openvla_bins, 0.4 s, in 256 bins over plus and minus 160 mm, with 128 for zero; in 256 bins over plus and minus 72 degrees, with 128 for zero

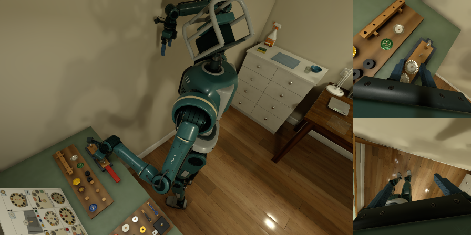R -62 -412 1104, -19 63 75, 29 -70 66, 110. L -434 198 1011, -63 37 68, 34 -66 67, 41. Base. Camera 1810, 11 -67 -73

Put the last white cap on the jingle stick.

128 128 128 128 128 128 255 129 121 121 128 128 128 94 128 128 128
